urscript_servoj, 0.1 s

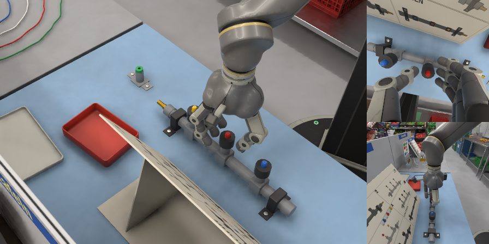R joints 18 48 -17 86 2 56 42, 601 -312 100, 0 0 -100, -14 -99 0, 42, tips 0 -34 176, 30 31 178, 0 31 178, -30 31 178. Torso joints 855. Camera 1212 -143 865, -60 -27 -76, -43 90 3
servoj([0.3202, 0.8407, -0.2982, 1.5047, 0.0382, 0.9787, 0.7248])
rq_move(184)
set_thumb([0.000, -0.034, 0.176])
set_index([0.030, 0.031, 0.178])
set_middle([0.000, 0.031, 0.178])
set_ring([-0.030, 0.031, 0.178])
set_torso([0.855])

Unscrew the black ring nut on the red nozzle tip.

servoj([0.2394, 0.8634, -0.4179, 1.5039, 0.1483, 1.0060, 1.0993])
set_index([0.030, 0.030, 0.178])
set_ring([-0.030, 0.030, 0.178])
